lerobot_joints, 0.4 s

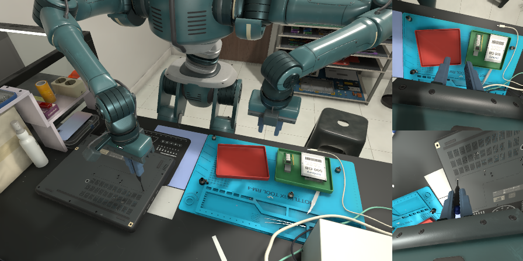R joints 100 -1 -122 68 -66 66 68, 502 26 128, -1 0 -100, -12 -99 0, 10. L joints 114 76 -123 124 -80 90 -135, 298 325 178, -26 1 -96, 2 100 0, 31. Torso joints 413. Base. Camera 824 327 625, -69 -28 -67, -35 94 -3
{"right_j1.pos": 100.4, "right_j2.pos": -0.9, "right_j3.pos": -121.8, "right_j4.pos": 68.4, "right_j5.pos": -65.9, "right_j6.pos": 65.6, "right_j7.pos": 67.8, "right_grip.pos": 9, "left_j1.pos": 114.3, "left_j2.pos": 75.8, "left_j3.pos": -123.1, "left_j4.pos": 124.5, "left_j5.pos": -79.6, "left_j6.pos": 89.9, "left_j7.pos": -135.0, "left_grip.pos": 28, "t1.pos": 413.0, "forward.pos": 0.0, "left.pos": 0.0, "turn_left.pos": 0.0}

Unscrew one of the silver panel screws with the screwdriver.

{"right_j1.pos": 97.2, "right_j2.pos": 0.5, "right_j3.pos": -117.1, "right_j4.pos": 68.1, "right_j5.pos": -71.3, "right_j6.pos": 68.5, "right_j7.pos": 13.2, "right_grip.pos": 0, "left_j1.pos": 114.3, "left_j2.pos": 75.6, "left_j3.pos": -123.1, "left_j4.pos": 124.3, "left_j5.pos": -79.5, "left_j6.pos": 89.9, "left_j7.pos": -135.1, "left_grip.pos": 28, "t1.pos": 412.6, "forward.pos": -0.2, "left.pos": 0.0, "turn_left.pos": 0.0}
